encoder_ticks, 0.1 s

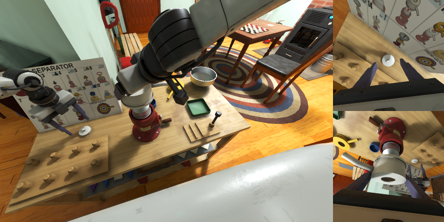R joints 135 23 -118 126 -109 48 86, 463 9 268, 61 33 -72, -48 88 0, 109. L joints 96 47 -112 81 -83 73 -99, 529 321 56, 0 0 -100, 75 -66 0, 85. Torso joints 267. Base. Head -15 52. Camera 143 -20 520, 60 -16 -78, -26 -96 0
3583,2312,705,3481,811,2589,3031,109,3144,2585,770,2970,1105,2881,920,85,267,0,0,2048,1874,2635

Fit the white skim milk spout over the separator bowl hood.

3554,2306,696,3491,759,2596,3067,99,3144,2585,770,2971,1104,2881,920,85,267,0,0,2048,1874,2635
